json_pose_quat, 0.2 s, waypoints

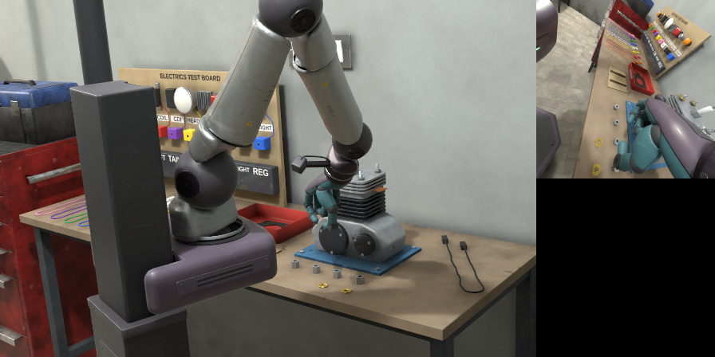R 344 55 930, 0 0 -100, 14 99 0, 20, tips 17 22 107, 17 71 108, 7 43 74, -10 40 66, -21 39 60. Base. Camera -523 -1169 1451, 50 82 -26, 84 -54 -7
{"arm": {"position": [0.344, 0.055, 0.930], "rotation": [0.002, -0.070, -0.998, -0.002], "gripper": 0.020, "thumb": [0.017, 0.022, 0.107], "index": [0.017, 0.071, 0.108], "middle": [0.007, 0.043, 0.074], "ring": [-0.010, 0.040, 0.066], "little": [-0.021, 0.039, 0.060]}, "base": [0.000, 0.000, 0.000]}

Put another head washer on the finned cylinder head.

{"arm": {"position": [0.344, 0.055, 0.854], "rotation": [0.001, -0.070, -0.998, -0.001], "middle": [0.007, 0.044, 0.073]}}
